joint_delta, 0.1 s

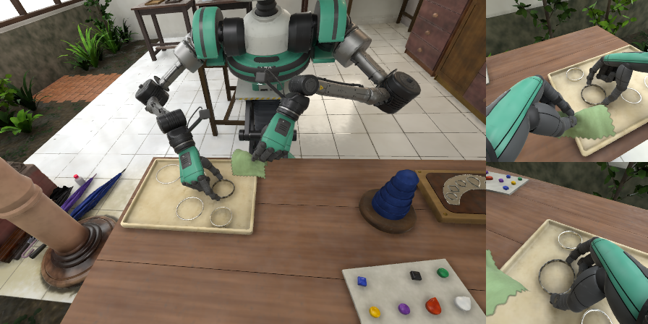R joints 48 51 -38 111 60 -57 46, 561 -125 20, -5 49 -87, 99 10 0, 39, tips 17 10 125, 15 84 125, 6 44 64, -10 41 57, -21 41 52. L joints 69 40 -59 122 47 -69 77, 503 -17 84, -4 -50 -86, -100 9 0, 0, tips 15 -37 125, 17 -50 125, 6 -45 63, -10 -43 56, -22 -42 51. Torso joints 161. Base. Camera 951 39 515, -70 -14 -70, -11 99 -9

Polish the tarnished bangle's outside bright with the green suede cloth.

R499499498498498501499485t498508499i500491500m500501499r499501499l500500500 L514450489401523540427500t501485495i502514494m500501500r500500500l501500500 B500500500
